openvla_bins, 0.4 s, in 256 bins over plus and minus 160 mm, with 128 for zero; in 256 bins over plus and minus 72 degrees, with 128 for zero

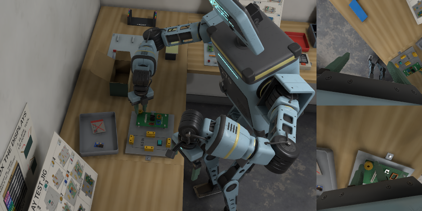R -85 23 1915, -5 70 71, 88 -31 36, 30. L 91 204 1387, -5 70 71, -53 -62 58, 110. Base. Camera 1430, 5 -70 -71

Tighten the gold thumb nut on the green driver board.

128 128 128 131 71 70 70 128 128 128 128 128 128 255 128 128 128
